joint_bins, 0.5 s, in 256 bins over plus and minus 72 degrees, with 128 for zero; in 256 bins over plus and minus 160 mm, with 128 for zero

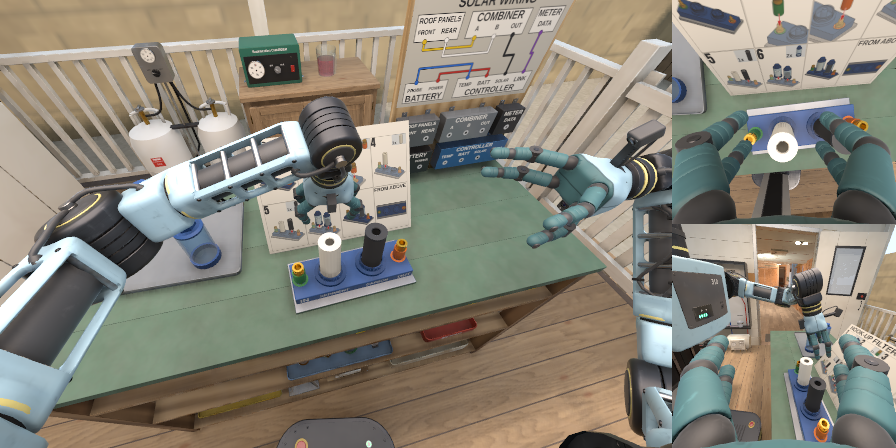R joints 16 42 18 99 -46 103 -148, 391 -264 1235, -9 99 -7, 99 9 6, 112, tips 19 -66 131, 19 66 131, -19 66 131, -19 -66 131. L joints 77 14 -71 96 -121 103 -11, 501 2 1097, 33 3 -94, 11 -99 0, 74, tips 18 45 131, 19 -45 131, -19 -45 131, -19 45 131. Torso joints 790. Base. Camera 131 -4 1486, 65 -2 -76, -3 -100 0

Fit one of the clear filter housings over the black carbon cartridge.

128 128 128 128 128 128 128 255 128 128 128 128 128 128 128 128 128 128 128 128 147 150 107 119 162 120 195 169 128 128 128 128 128 128 128 128 128 128 128 128 130 128 128 128
